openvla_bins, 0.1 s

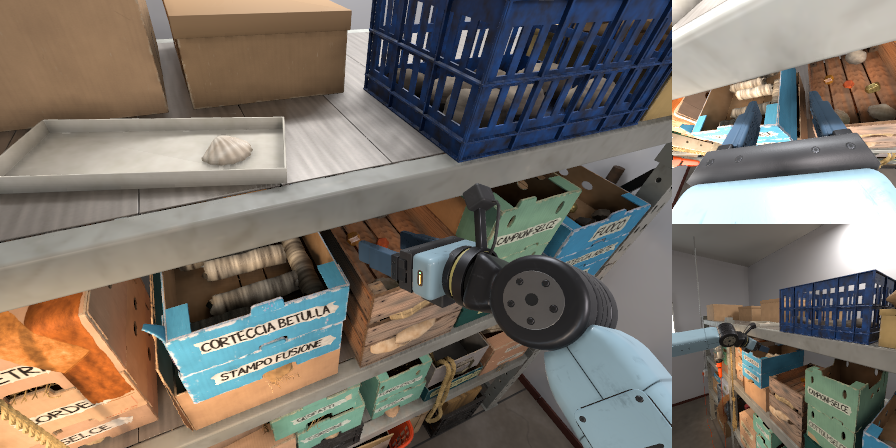R 75 33 496, -55 -19 82, 84 -16 52, 68. Camera 1836, 4 -75 -66

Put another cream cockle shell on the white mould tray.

131 130 148 128 129 136 185
